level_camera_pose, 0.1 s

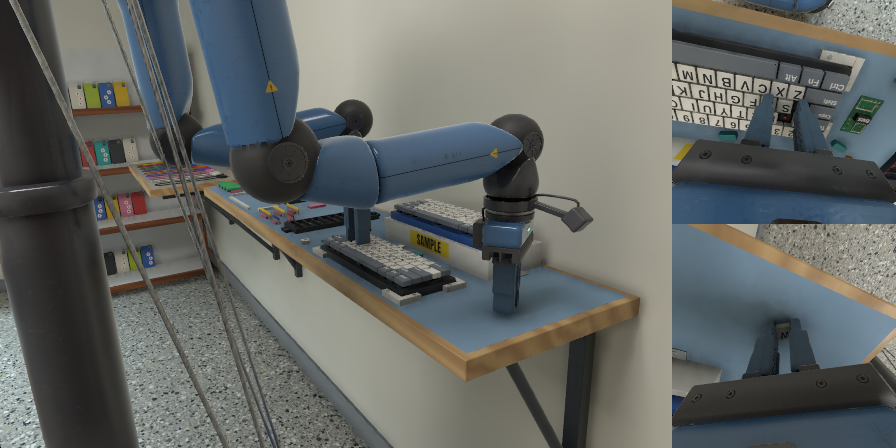R 227 301 651, 0 100 0, -51 0 -86, 18. L 28 277 930, 0 100 0, -46 0 89, 27. Base. Camera 319, -1 26 97, 100 6 0
R557575413500600500449500414018 L507569482500600500454500589027 B500500500

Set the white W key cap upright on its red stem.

R556571415500600500448500415014 L506568484500600500454500589027
